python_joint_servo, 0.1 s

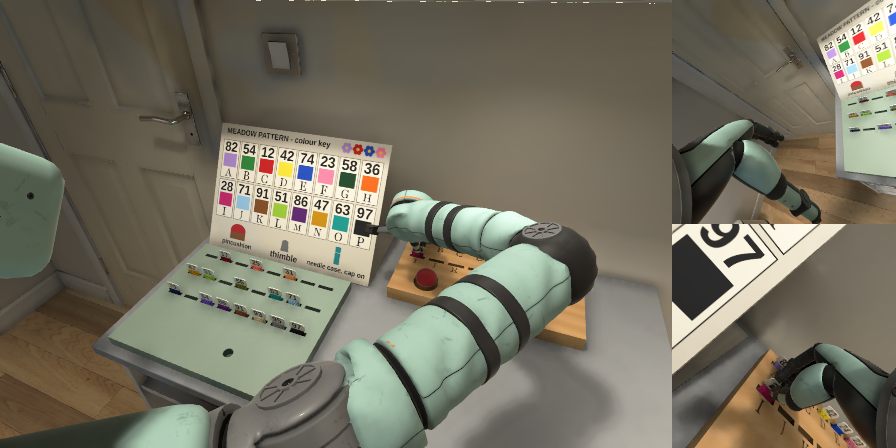R joints 71 91 -75 94 65 -60 95, 583 -515 57, 8 -9 -99, 81 -57 12, 0, tips 13 34 104, 20 43 105, 6 43 105. L joints 149 70 -95 121 -114 103 -123, 446 123 344, 0 1 -100, -98 -19 0, 81, tips 13 10 103, 18 -89 104, 3 -90 105. Torso joints 162. Base. Camera -72 -242 639, 80 -12 -59, -18 -98 -5
right.servo_j([1.240, 1.590, -1.314, 1.644, 1.136, -1.047, 1.666])
right.gripper.move(0.000)
right.move_thumb(0.013, 0.034, 0.104)
right.move_index(0.020, 0.043, 0.105)
right.move_middle(0.006, 0.043, 0.105)
left.servo_j([2.599, 1.223, -1.652, 2.114, -1.997, 1.796, -2.140])
left.gripper.move(0.081)
left.move_thumb(0.013, 0.010, 0.103)
left.move_index(0.018, -0.089, 0.104)
left.move_middle(0.003, -0.090, 0.105)
torso.move(0.162)
base.move(0.000, 0.000, 0.000)

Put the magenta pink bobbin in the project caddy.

right.servo_j([1.236, 1.587, -1.314, 1.643, 1.131, -1.044, 1.669])
right.move_thumb(0.015, 0.049, 0.098)
right.move_index(0.018, 0.036, 0.102)
right.move_middle(0.004, 0.035, 0.100)
